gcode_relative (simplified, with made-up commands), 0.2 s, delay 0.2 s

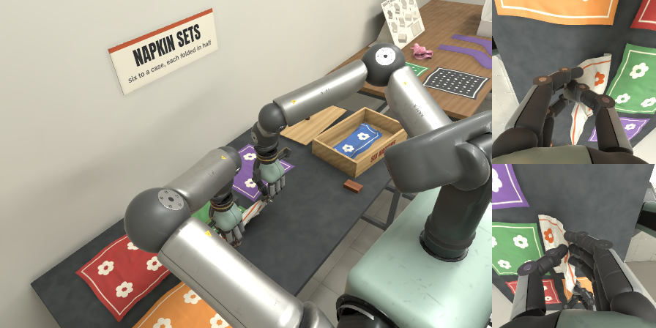R 545 -104 161, 0 0 -100, -100 -6 0, 0, tips 0 -18 143, 23 -5 144, 0 -1 146, -23 -5 144. L 534 80 128, 1 0 -100, 100 7 1, 0, tips 0 -2 142, 23 4 143, 0 -19 147, -23 3 144. Base. Camera -4 435 934, 59 -49 -64, -69 -72 -9

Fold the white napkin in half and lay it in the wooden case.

T1 G91 G1 X-22.1 Y-1.1 Z-22.1 A0.0 B-0.1 C0.0 S0.0
T2 G91 G1 X-19.4 Y-1.9 Z-18.5
